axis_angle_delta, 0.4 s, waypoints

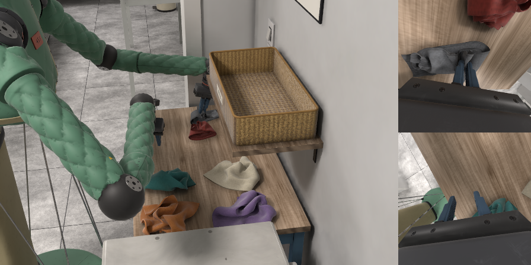R 481 10 901, 9 37 -93, 97 -25 -1, 43. L 713 361 821, -27 -3 -96, -96 -11 27, 7. Base. Camera 495 -1550 1871, 9 85 -52, 99 -12 -3

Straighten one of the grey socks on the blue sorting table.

right position: 0.0 0.0 0.0; rotation: -0.60 0.09 -0.80 0.8
left position: 0.1 0.0 -0.6; rotation: -0.51 0.40 0.76 0.2; gripper: 0.7
base: 0.0 -0.1 0.0
